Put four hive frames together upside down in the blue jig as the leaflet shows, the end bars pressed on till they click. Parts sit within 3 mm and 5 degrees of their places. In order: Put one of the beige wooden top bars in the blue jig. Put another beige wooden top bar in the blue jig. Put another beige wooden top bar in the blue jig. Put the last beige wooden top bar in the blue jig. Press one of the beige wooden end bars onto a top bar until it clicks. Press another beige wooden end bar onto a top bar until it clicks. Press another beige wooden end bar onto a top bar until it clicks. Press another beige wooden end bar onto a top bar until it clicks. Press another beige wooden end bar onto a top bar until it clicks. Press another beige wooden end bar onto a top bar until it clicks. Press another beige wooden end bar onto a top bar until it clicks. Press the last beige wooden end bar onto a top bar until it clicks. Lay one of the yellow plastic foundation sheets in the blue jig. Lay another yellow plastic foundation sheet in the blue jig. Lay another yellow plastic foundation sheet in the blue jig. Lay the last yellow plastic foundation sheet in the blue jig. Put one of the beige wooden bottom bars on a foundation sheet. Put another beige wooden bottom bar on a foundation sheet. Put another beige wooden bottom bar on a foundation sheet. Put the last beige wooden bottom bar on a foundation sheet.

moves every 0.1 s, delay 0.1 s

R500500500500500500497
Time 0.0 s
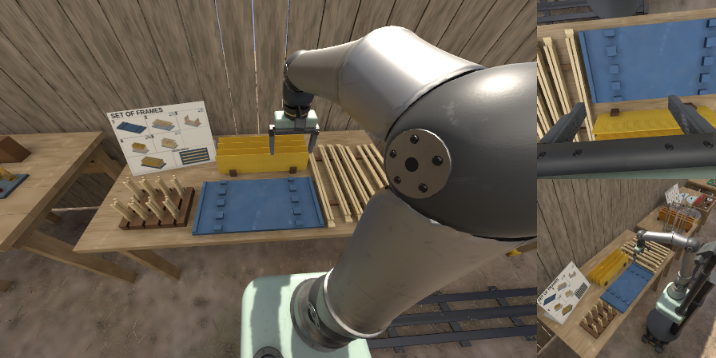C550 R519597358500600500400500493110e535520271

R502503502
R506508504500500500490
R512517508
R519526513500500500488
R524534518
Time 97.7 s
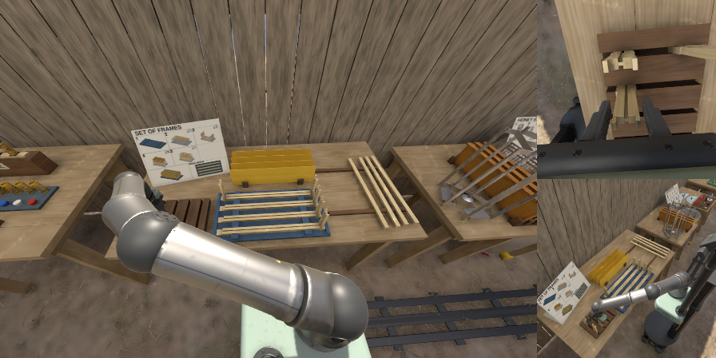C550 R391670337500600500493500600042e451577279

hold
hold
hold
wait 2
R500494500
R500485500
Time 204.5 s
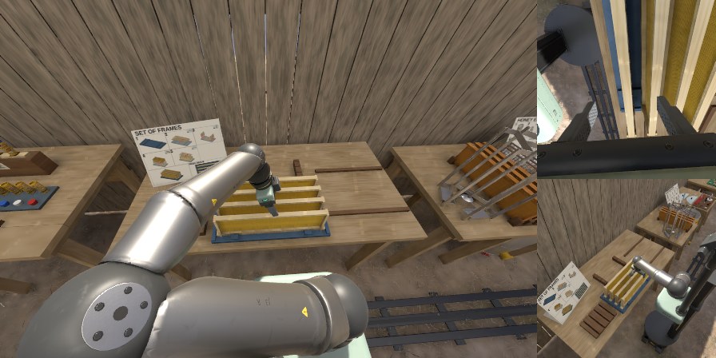C550 R506637335529596502493500600080e465553251

hold
hold
hold
hold
hold
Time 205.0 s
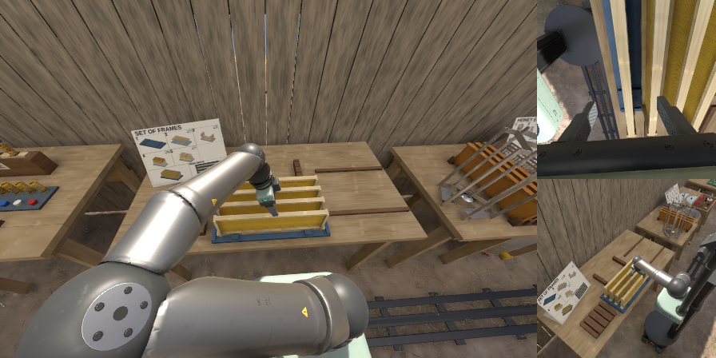C550 R506637335529596502493500600080e465553251

done
